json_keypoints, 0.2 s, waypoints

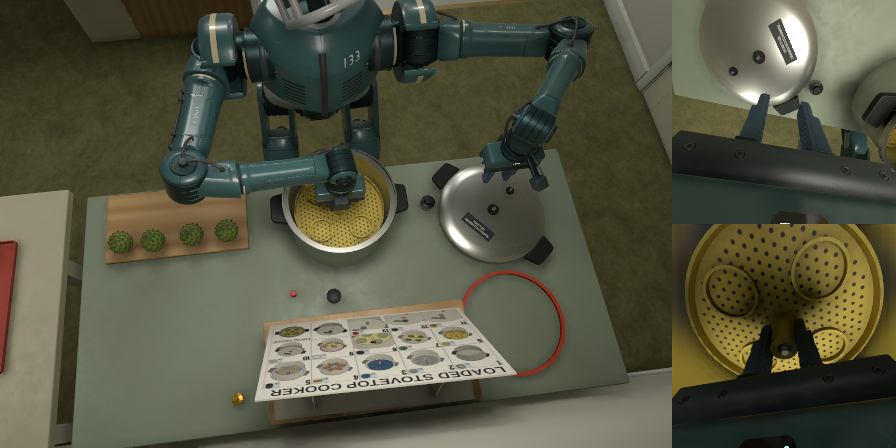R 342 13 898, 1 0 -100, 0 100 0, 25. L 361 359 1024, 0 0 -100, 1 -100 0, 34. Base. Camera 767 -54 1962, -33 5 -94, 12 99 1
{"right": {"points": [340.9, 12.8, 1018.4, 341.7, -9.6, 898.3, 341.9, 35.6, 898.4]}, "left": {"points": [361.3, 359.0, 1143.9, 361.7, 332.0, 1023.9, 361.0, 386.2, 1023.9]}, "base": [0.0, 0.0, 0.000]}

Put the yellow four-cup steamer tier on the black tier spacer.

{"right": {"points": [340.3, 12.8, 1011.0, 341.2, -5.0, 890.9, 341.4, 31.0, 891.0]}, "left": {"points": [360.9, 359.0, 1144.2, 361.3, 332.0, 1024.2, 360.7, 386.3, 1024.3]}, "base": [0.0, 0.2, 0.000]}
